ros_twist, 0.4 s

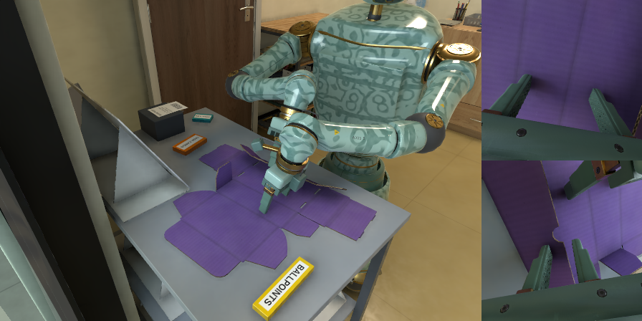R 556 -23 48, 43 1 -90, 90 0 43, 29. L 648 43 17, 0 -25 -97, -100 0 0, 80. Base. Camera 1159 381 534, -62 -55 -55, -66 75 0

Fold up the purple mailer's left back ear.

right_twist: {linear: {x: 0.000, y: 0.000, z: 0.000}, angular: {x: 0.00, y: 0.00, z: 0.00}}
right_gripper: {position: 0.030}
left_twist: {linear: {x: 0.000, y: 0.000, z: 0.000}, angular: {x: 0.00, y: 0.00, z: 0.00}}
left_gripper: {position: 0.081}
cmd_vel: {linear: {x: 0.000, y: 0.000}, angular: {z: 0.000}}
